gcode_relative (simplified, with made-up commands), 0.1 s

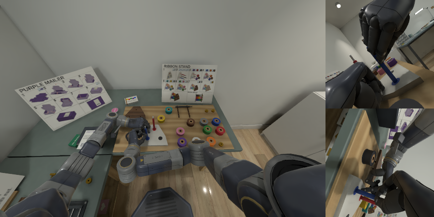R 432 43 91, 57 -66 -50, 75 66 -1, 0, tips 16 42 123, 17 54 124, 6 44 68, -10 41 60, -22 40 55. L 485 24 29, -17 -63 -76, 21 73 -65, 0, tips 21 -44 80, 17 -48 124, 6 -44 75, -10 -40 66, -23 -38 59. Base. Camera 109 -11 644, 67 -10 -73, -15 -99 0

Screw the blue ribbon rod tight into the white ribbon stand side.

T1 G91 G1 X1.0 Y-1.1 Z1.0
T1 M100 (index) -0.8 1.2 0.6
T1 M100 (ring) 0.3 -0.2 0.9
